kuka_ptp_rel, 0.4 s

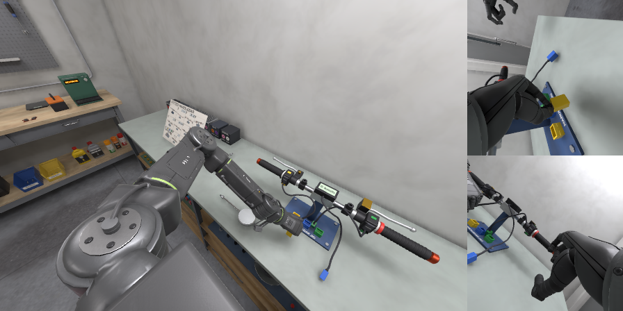R joints 5 75 -62 135 -57 -50 110, 390 -211 159, 62 17 -77, 74 19 64, 31, tips 12 9 91, 13 69 91, 5 36 62, -8 34 55, -18 32 50. L joints 80 42 -125 107 1 -20 36, 484 90 77, 54 3 -84, -7 100 -1, 0, tips 13 -33 103, 14 -48 104, 5 -37 54, -8 -36 48, -18 -34 44. Torso joints 871. Base. Head 43 40. Camera 115 58 691, 56 53 -64, 69 -73 0

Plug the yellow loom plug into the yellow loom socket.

R: PTP_REL {A1 0.03, A2 0.07, A3 0.02, A4 0.14, A5 0.13, A6 -0.04, A7 -0.10}
R: GRIP(31.4)
L: PTP_REL {A1 -10.25, A2 0.42, A3 11.70, A4 -8.29, A5 -19.31, A6 0.43, A7 1.68}
L: SET_thumb({thumb_x 0.8, thumb_y -6.4, thumb_z -2.0})
L: SET_index({index_x 1.7, index_y 5.7, index_z -2.1})
L: SET_ring({ring_x -1.0, ring_y 0.1, ring_z -1.0})
